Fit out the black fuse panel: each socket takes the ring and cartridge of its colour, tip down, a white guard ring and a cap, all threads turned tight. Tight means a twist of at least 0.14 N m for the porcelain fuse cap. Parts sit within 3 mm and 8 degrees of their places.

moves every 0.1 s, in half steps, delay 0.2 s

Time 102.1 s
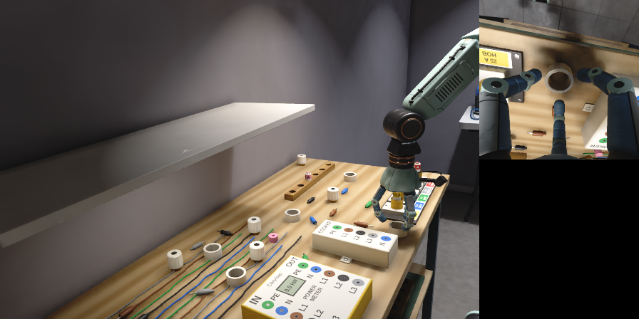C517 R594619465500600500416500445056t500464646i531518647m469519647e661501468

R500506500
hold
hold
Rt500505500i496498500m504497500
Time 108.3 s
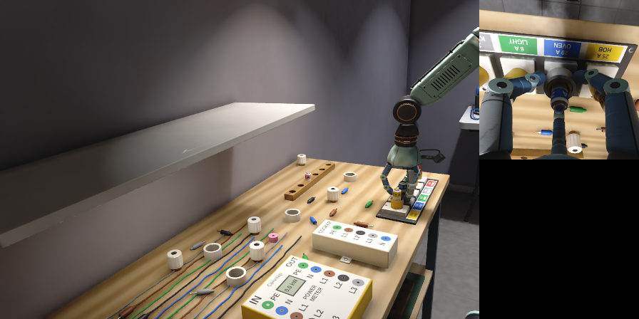C517 R614616504500600500412500453048t500469646i528516646m472516646e673498473

R496442507
R484434521500502500500
R471438539500506500500
R459454561500510500500
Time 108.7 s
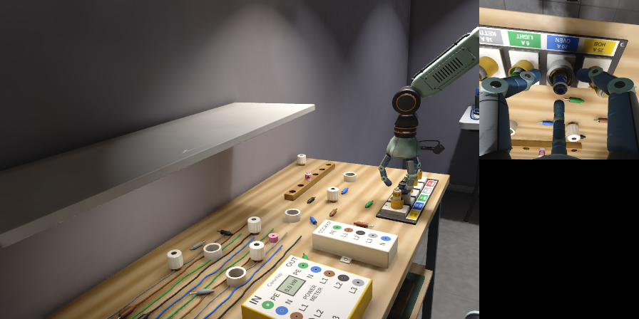C517 R612606506500600500412500453057t500464646i531518646m469518646e677496471

R451468576500512500500
R451486587501512499500
R454500593501512499500
R458510597500512500500
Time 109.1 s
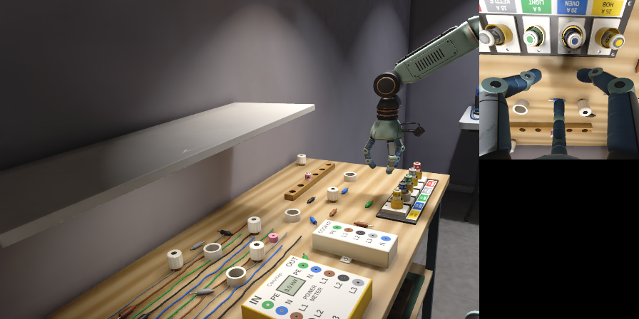C517 R602598522500600500408500461057t500464646i531518646m469518646e668500477

R465518596501512501500
R471524599501512501500
R478528597501512501500
R485534596501512501500
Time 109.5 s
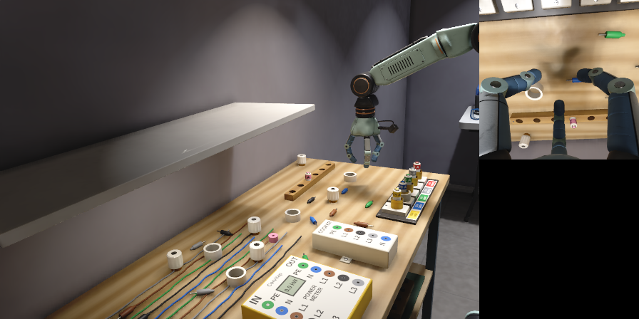C517 R595601540501600499405500468057t500464646i531518646m469518646e659507487

R489538589501510501500
R494542565503508500500
R498540538
R500524517501502501500
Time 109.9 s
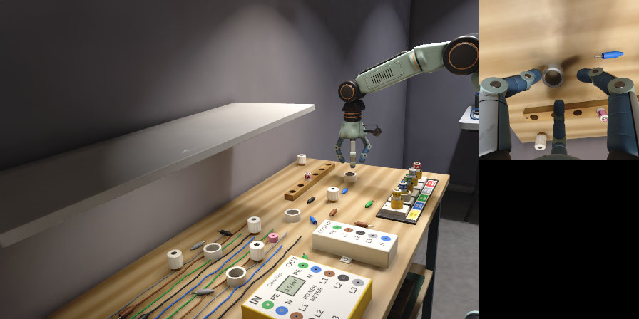C517 R592609560500600499403500476057t500464646i531518646m469518646e651518500

hold
hold
hold
R499516499
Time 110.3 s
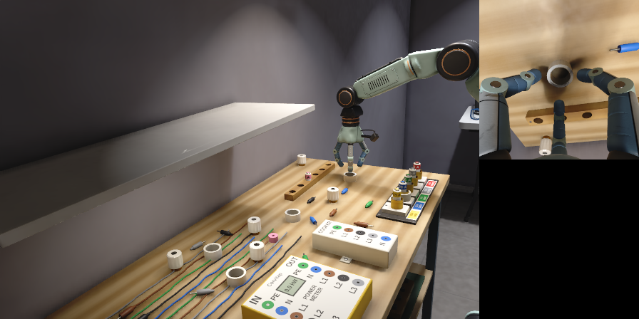C517 R592613564500600500403500478057t500464646i531518646m469518646e649522504

R497530497501502501500
R499534499
R499530499
R500522500
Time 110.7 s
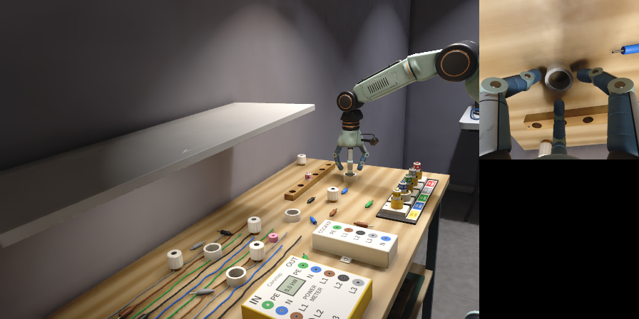C517 R592617564499600500402500478057t500464646i531518646m469518646e648522504

R499514501
hold
R500502500
hold
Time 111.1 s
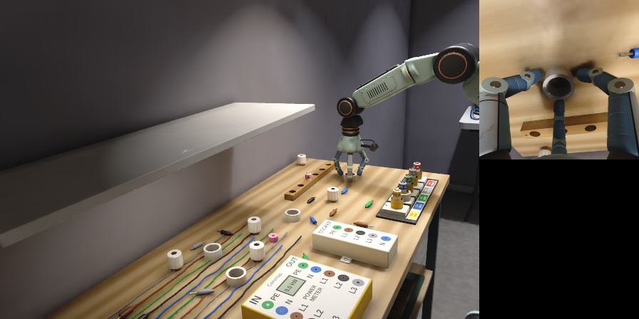C517 R592622564499600500402500478057t500464646i531518646m469518646e647524505

hold
Rt500504500i496498500m504498500
hold
Rt500504500i496498500m504498500
Rt500504500i496498500m504498500
Rt500504500i497498500m503498500
